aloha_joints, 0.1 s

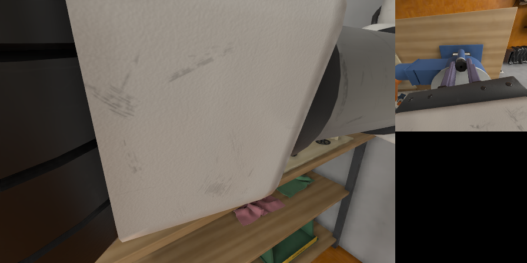R joints -92 95 79 98 -96 -101 165, 612 354 204, -1 0 -100, -14 99 0, 25. Torso joints 642. Base. Camera 186 326 362, 84 -40 -36, -46 -88 -9
[-1.613, 1.650, 1.373, 1.709, -1.679, -1.763, 2.883, 0.23, 0.642, 0.000, 0.000, 0.000]

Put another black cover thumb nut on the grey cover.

[-1.610, 1.651, 1.374, 1.707, -1.679, -1.762, 2.878, 0.36, 0.642, 0.000, 0.000, 0.000]
